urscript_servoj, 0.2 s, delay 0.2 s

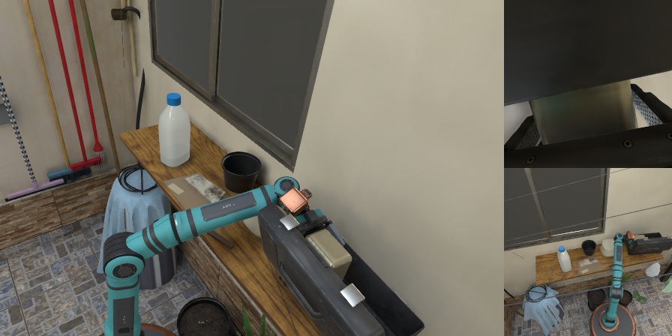R joints 65 0 76 -76 82 74, 123 -645 1365, -79 -58 -19, 59 -80 0, 110. Camera -569 -416 2133, 80 2 -60, 11 -99 11
servoj([1.1374, -0.0032, 1.3310, -1.3344, 1.4240, 1.2940])
rq_move(0)

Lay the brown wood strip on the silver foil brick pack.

servoj([1.1339, -0.0061, 1.3347, -1.3341, 1.4276, 1.2979])
